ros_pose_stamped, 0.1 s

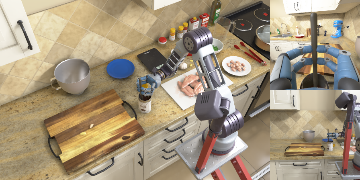R 679 235 204, -18 98 -3, 98 18 0, 5, tips 18 -11 128, 18 10 129, -18 10 128, -18 -11 128. Base. Camera -145 748 1339, 56 -33 -76, -52 -85 -2
pose: {position: {x: 0.6793, y: 0.2352, z: 0.2043}, orientation: {x: -0.459, y: -0.552, z: -0.444, w: 0.536}}
gripper: {position: 0.0049}
thumb: {thumb_x: 0.0184, thumb_y: -0.0109, thumb_z: 0.1284}
index: {index_x: 0.0184, index_y: 0.0100, index_z: 0.1288}
middle: {middle_x: -0.0184, middle_y: 0.0097, middle_z: 0.1283}
ring: {ring_x: -0.0184, ring_y: -0.0112, ring_z: 0.1282}
base: {forward: 0.0000, left: 0.0000, turn_left: 0.000}

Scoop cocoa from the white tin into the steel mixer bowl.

pose: {position: {x: 0.6799, y: 0.2418, z: 0.2034}, orientation: {x: -0.477, y: -0.570, z: -0.425, w: 0.517}}
gripper: {position: 0.0000}
thumb: {thumb_x: 0.0184, thumb_y: 0.0059, thumb_z: 0.1153}
index: {index_x: 0.0184, index_y: -0.0171, index_z: 0.1079}
middle: {middle_x: -0.0184, middle_y: -0.0163, middle_z: 0.1093}
ring: {ring_x: -0.0184, ring_y: 0.0148, ring_z: 0.1092}
